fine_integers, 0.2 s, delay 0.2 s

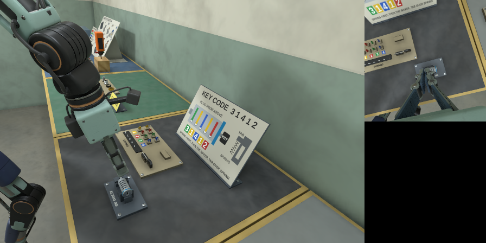R 595 -143 85, 24 13 -96, 49 -87 1, 2. Camera 698 -536 437, 7 87 -49, 100 -3 9
59509,-14305,8480,-29490,-7770,-4153,192

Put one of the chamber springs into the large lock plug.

59555,-14543,7567,-29529,-7761,-4160,0
